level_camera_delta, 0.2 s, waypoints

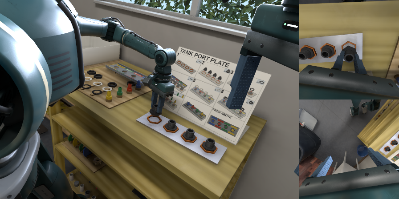R 149 116 193, 0 100 0, -21 0 98, 110. L 84 410 724, 0 100 1, -58 -1 82, 30. Base. Camera 1341, 6 46 88, 99 -13 0

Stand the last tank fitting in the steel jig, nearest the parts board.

R499500500 L500511499500501499493 B500500500
